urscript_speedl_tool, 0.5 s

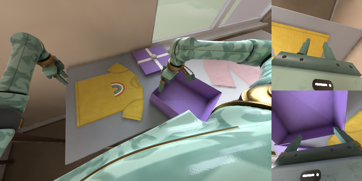R 174 411 304, 0 100 0, -71 0 -71, 110. L -412 413 336, 0 100 0, -37 0 93, 45. Base. Head -25 58. Camera 533, 0 85 53, 100 0 0

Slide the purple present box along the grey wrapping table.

speedl(in_tool([-0.002, -0.001, 0.070, 0.00, 0.00, 0.02]), a=5) # right
rq_move(0) # right
speedl(in_tool([0.000, 0.000, 0.000, 0.00, 0.00, 0.00]), a=5) # left
rq_move(151) # left
set_base([0.000, 0.000, 0.000])
set_head([0.00, 0.00])
